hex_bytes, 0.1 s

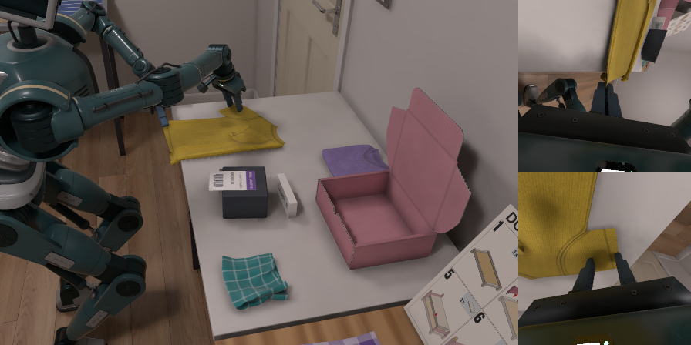R -55 811 1406, 22 95 22, -72 1 69, 36. L -269 821 1295, 39 49 -78, 12 -87 -49, 3. Base. Camera 830, 2 61 79, 100 -3 0

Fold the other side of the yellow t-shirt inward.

8007FF817800800800ABE800800800800800800FD0800800800
